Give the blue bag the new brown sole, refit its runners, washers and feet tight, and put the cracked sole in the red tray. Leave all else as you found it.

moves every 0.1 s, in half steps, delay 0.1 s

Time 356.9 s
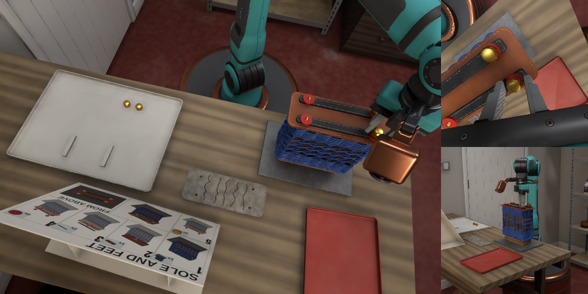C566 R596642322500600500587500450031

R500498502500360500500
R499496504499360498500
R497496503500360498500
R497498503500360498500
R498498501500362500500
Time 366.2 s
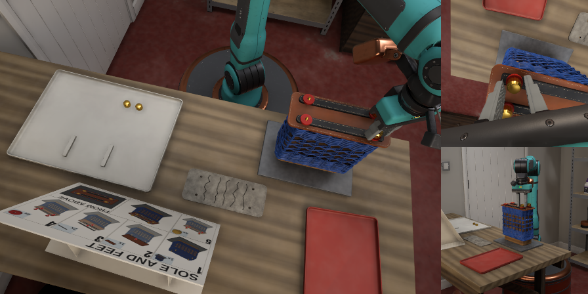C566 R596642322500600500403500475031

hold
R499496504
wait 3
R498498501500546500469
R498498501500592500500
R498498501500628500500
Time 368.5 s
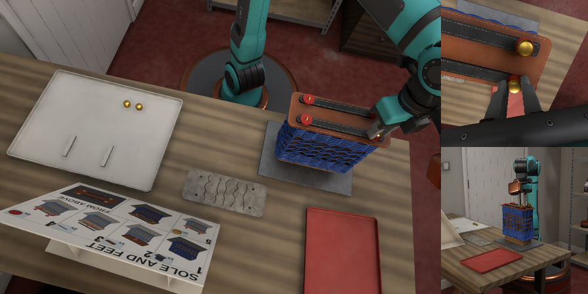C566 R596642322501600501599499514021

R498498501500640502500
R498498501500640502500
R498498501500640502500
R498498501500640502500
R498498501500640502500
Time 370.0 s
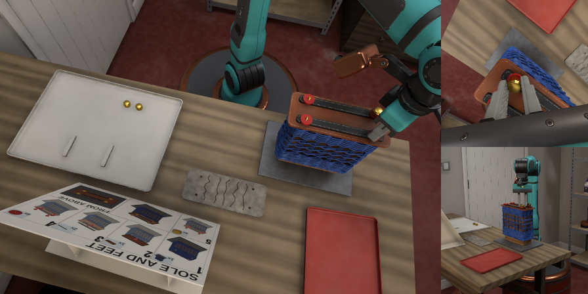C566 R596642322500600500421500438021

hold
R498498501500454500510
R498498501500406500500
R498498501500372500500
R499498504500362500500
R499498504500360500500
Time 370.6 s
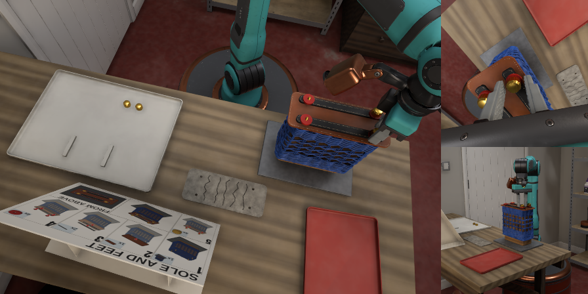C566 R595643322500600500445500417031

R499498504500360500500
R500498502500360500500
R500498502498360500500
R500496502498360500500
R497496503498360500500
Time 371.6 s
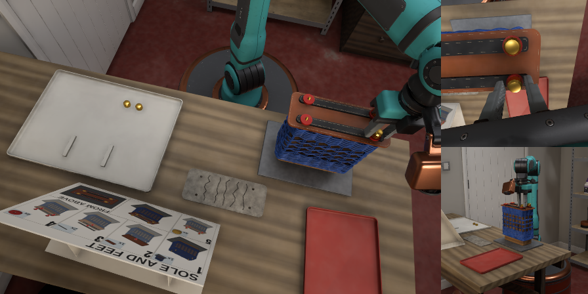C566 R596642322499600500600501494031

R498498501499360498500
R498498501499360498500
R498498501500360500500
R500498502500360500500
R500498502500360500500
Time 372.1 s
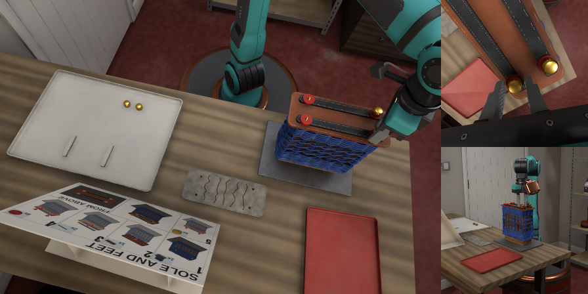C566 R595643322500600500555500583031

R500496502500360500500
R498496501500360500500
R498498501502362500500
R498498501502362500500
R500498502502360500500
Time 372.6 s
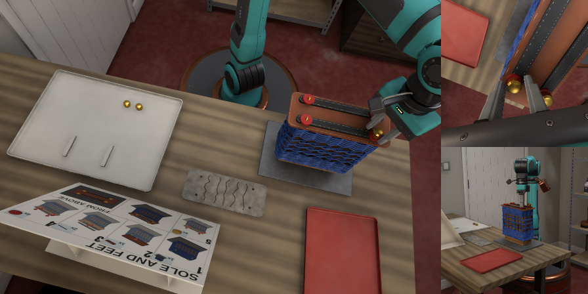C566 R595642322500600499446501584031

R500498502500360500500
R500498502500360500500
R500498502500368500500
R500496502500406502500
hold
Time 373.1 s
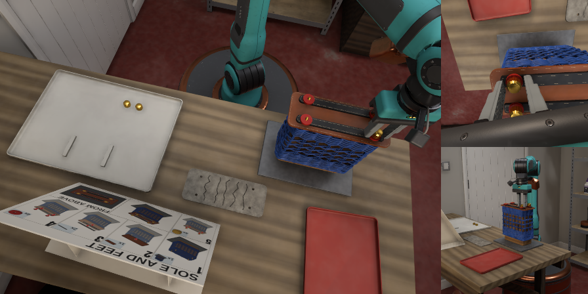C566 R596643322501600500400501497031

hold
R497498503500498500500
hold
hold
R500498502
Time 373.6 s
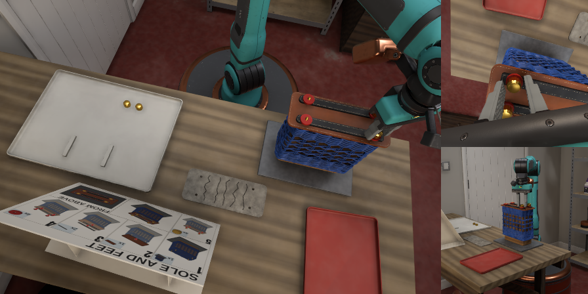C566 R595643322500600500403500476031

R500498502500524500469
R500498502500570500500
R498498501500610500500
R498498501500632500500
R498498501500638500500
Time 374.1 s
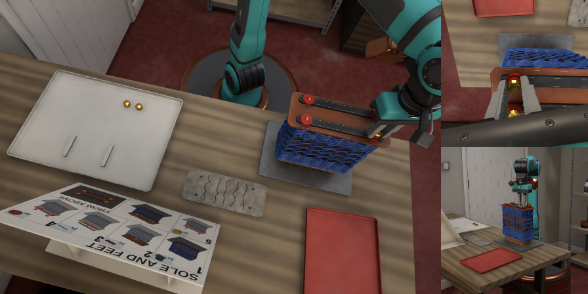C566 R596643322500600500400500508021

R498498501500640500500
R498498501500642500500
R498498501500642500500
R498498501500642500500
R498498501500640500500
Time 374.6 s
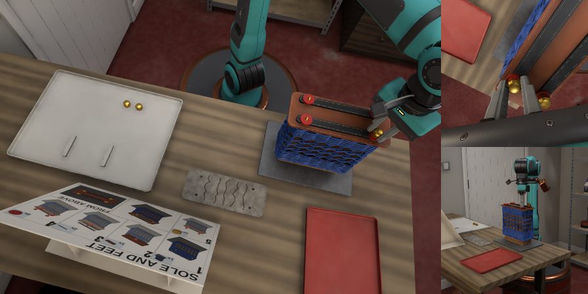C566 R596643322500600500456500590021

R498498501500640500500
R498498501500640500500
R498498501500640500500
R498498501500640500500
R498498501500640500500
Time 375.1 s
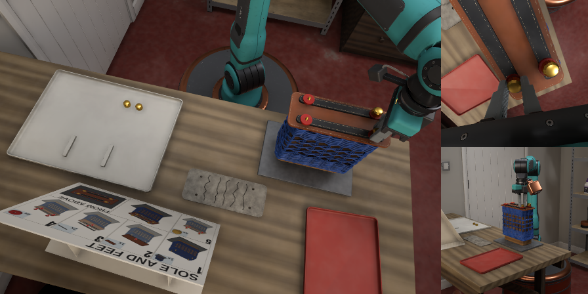C566 R596643322500600500556500583021

R498496501500642502500
R498496501500642502500
R498496501500640502500
R498496501498640501500
R498496501500640502500
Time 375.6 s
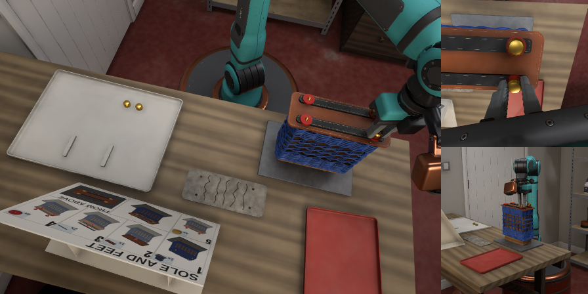C566 R596643322501600501600499493021

R498496501500640502500
R498496501500640502500
R498496501500640502500
R498496501500640500500
R498496501502640500500
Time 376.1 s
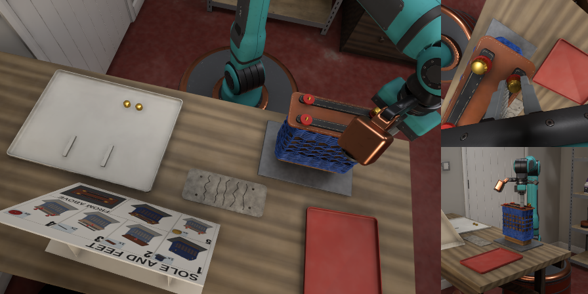C566 R596643322500600500544499410021

R498496501502640500500
R498496501502640500500
R500496502500642500500
R500498502500618500500
R498498501500572500500
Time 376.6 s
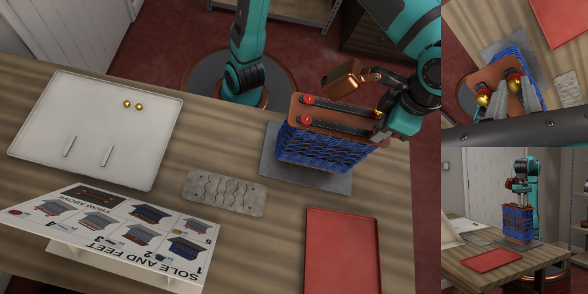C566 R596643322500600500445500417022

hold
hold
hold
hold
R498498501500502500515
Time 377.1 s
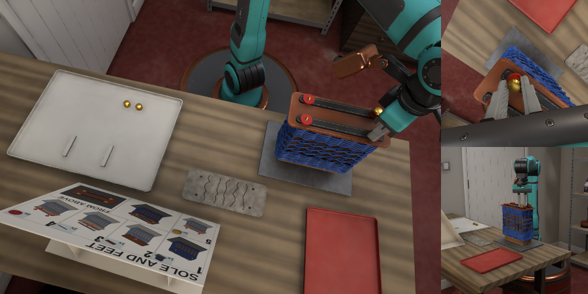C566 R596643322500600500422500438021

hold
hold
hold
R499492504
R493468504498498500500
R481442510498496500500
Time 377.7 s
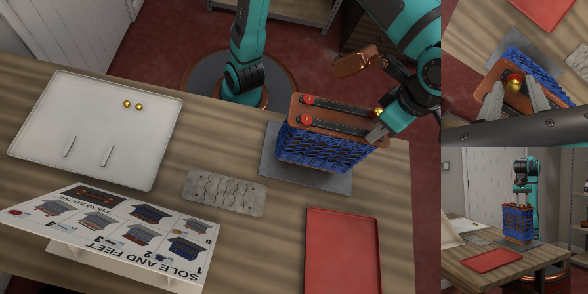C566 R595643322500600500421500438036

R445442521500492500500
R407458534500488500500
R380480544500486500500
R368490549500486500500
R366498551500488500500
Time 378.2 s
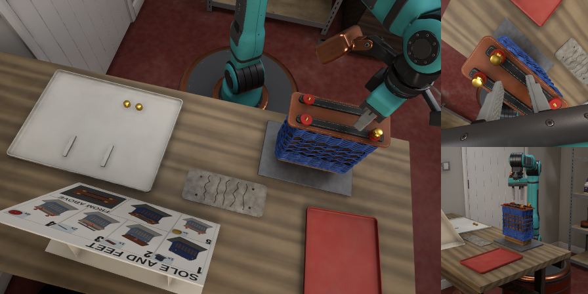C566 R583634326500600500425500434036

R366502551500488502500
R365504553500486502500
R367506551500486502500
R367508551500486502500
R366510551500488502500
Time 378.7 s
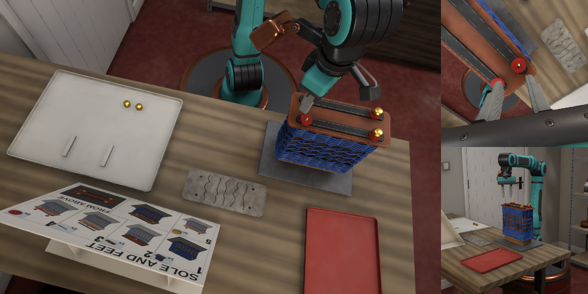C566 R554634336501600500432501426036

R366510551500486502500
R366514551501486504500
R367516551501486504500
R367520551501488504500
R368524549500488502500
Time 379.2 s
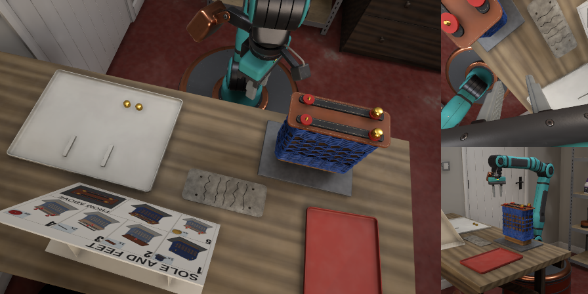C566 R526637346501600500441501420036

R368526549500488502500
R368530549500486502500
R370534550501486504500
R370540550501486504500
R372546548501486504500
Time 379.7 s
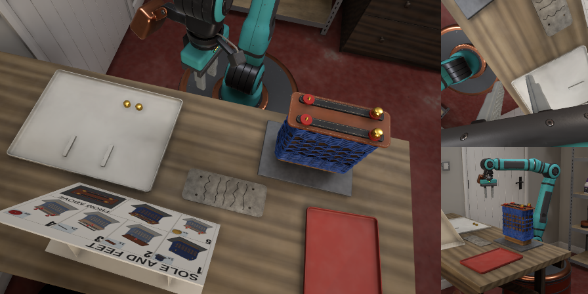C566 R498643356502600500449501414036

R374552549501486502500
R377558545500486502500
R382568544500488502500
R388576544501488504500
R395586541501486504500
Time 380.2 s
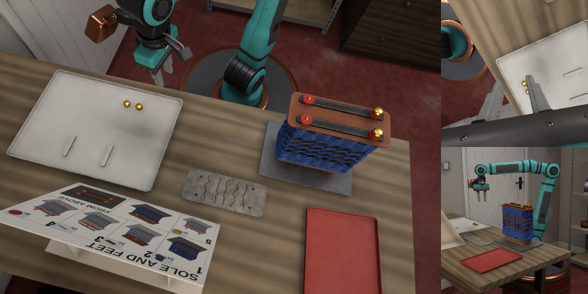C566 R474653364502600500457500410036

R404596538501486504500
R416608532500486502500
R429618527500486502500
R445624521500486502500
R461624517501488502500
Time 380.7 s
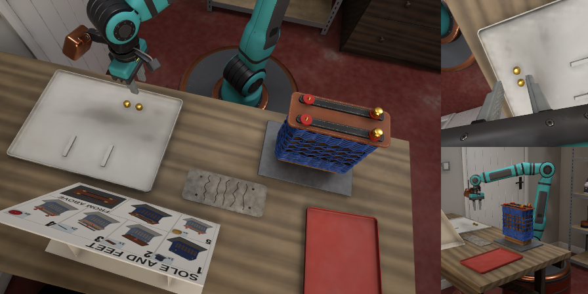C566 R452675372501600499467500405036

R477610511501490502500
R488588507501492502500
R497552505
R499524504
hold
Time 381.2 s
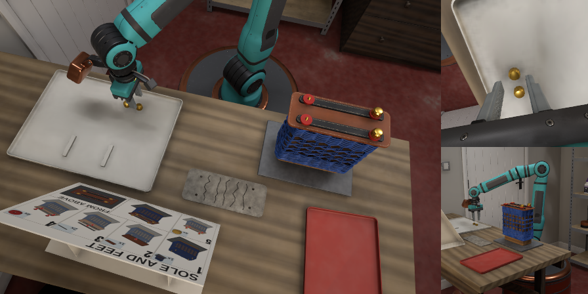C566 R446697374500600500474500403036

hold
hold
R502498500
hold
hold
R504498499
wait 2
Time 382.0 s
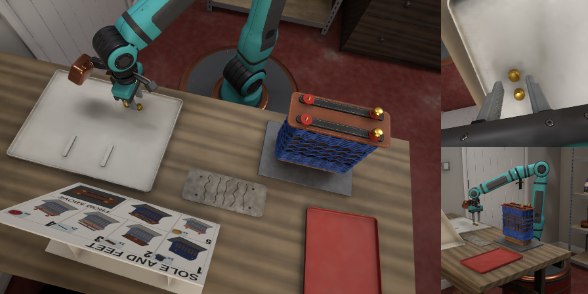C566 R446698374500600500474500403036

hold
hold
R501514502
R501530502
R501538502
R502536500
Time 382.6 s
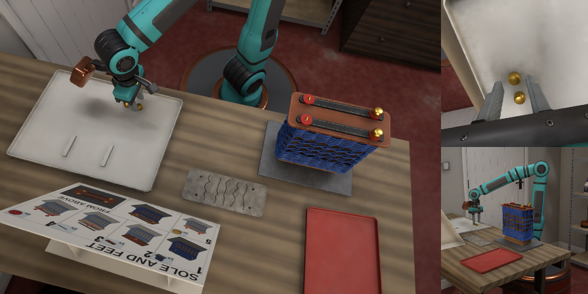C566 R446700374500600500474500403036

hold
R502510500
hold
hold
R501498502
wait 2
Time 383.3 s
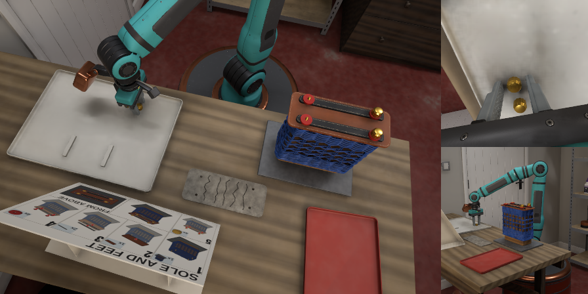C566 R446705374500600500474500403036

R501498502500500500464
hold
hold
hold
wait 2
R502466500498480500500
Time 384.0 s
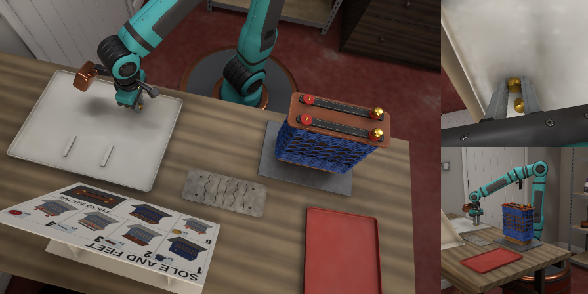C566 R446705374500600500474500403021

R504432499498458500500
R511394499500424500500
R519376499500398500500
R530366495500378500500
R540366489498372500500
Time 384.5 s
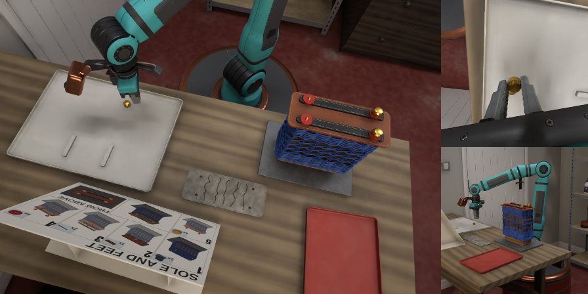C566 R448688374500600500521500402021

R555370487498370500500
R568378484498370500500
R583388480500370498500
R594396478500370498500
R603406475500368498500
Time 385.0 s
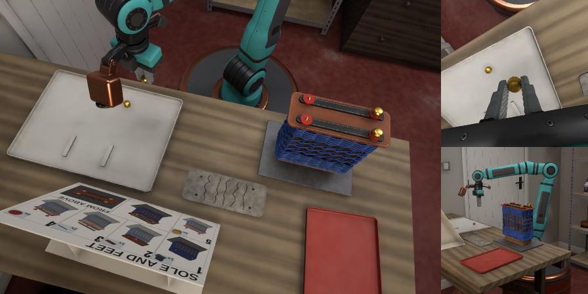C566 R461662370499600500593501462021

R610416472499368498500
R617428470499368498500
R623438469500370498500
R628448468500370498500
R630454467501370496500
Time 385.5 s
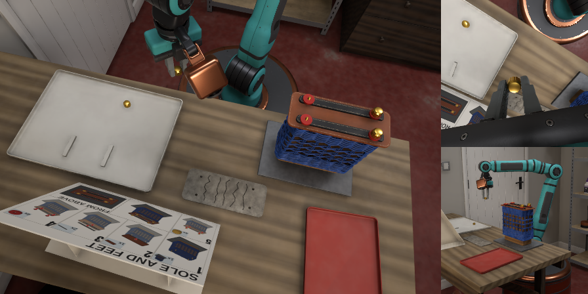C566 R486646364499600500583501556021

R633462465501368496500
R633468465501368496500
R634474466500368498500
R635478464500370498500
R637482464500370498500
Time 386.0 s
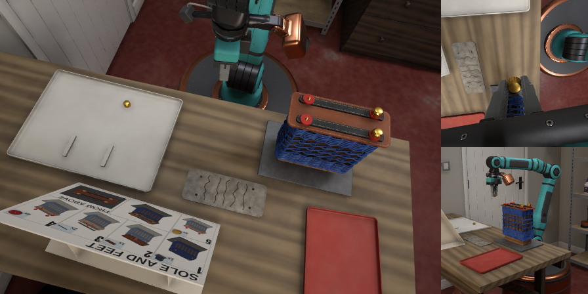C566 R514638357499600500499500600021

R637486464501370496500
R639490465501368496500
R637494464501368496500
R635498464500372498500
R628500466500380498500
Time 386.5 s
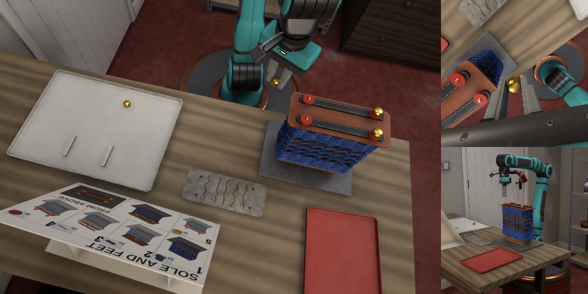C566 R543635349499600500417500555021

R606506473500400498500
R579512481500426498500
R546512489500456498500
hold
hold
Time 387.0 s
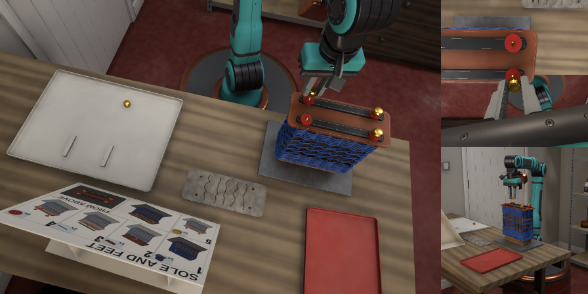C566 R561637345500600500400500498021

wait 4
R499498504
hold
hold
R500500502
R500502502
R500504502
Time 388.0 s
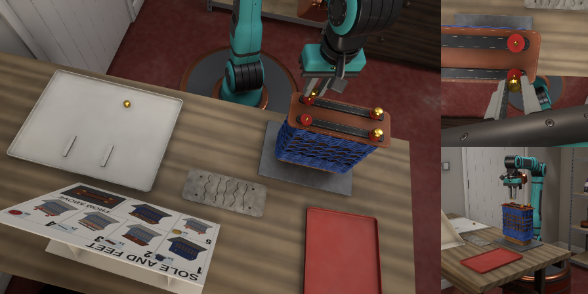C566 R561637345500600500400500497021

R499508504
R499510504
R500512502
R500512502
R500512502
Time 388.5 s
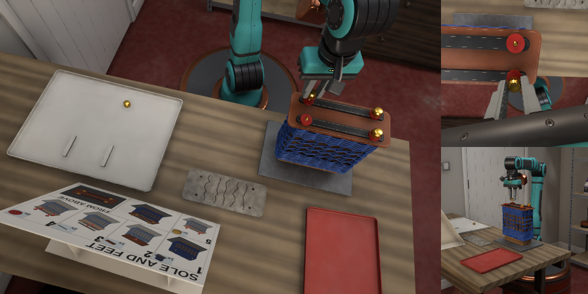C566 R561640345500600500400500497021

R500512502
hold
hold
R500498502
hold
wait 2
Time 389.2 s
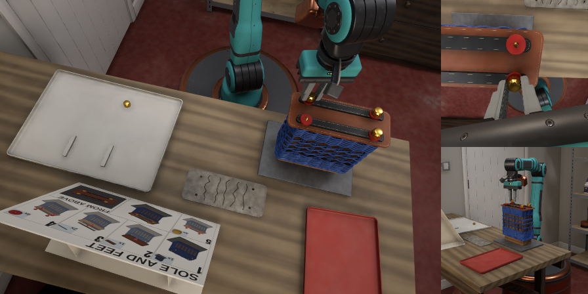C566 R561642345500600500400500497021

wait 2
R498498501500546500500
R498498501500592500500
R498498501500628500500
R498498501500638500500
R498498501500640500500
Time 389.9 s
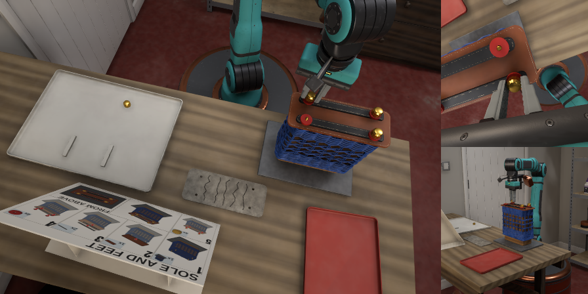C566 R561642345500600500412500547021

R498498501500640500500
R498498501500640500500
R497498503500642502500
R497498503500642502500
R497498503500642502500
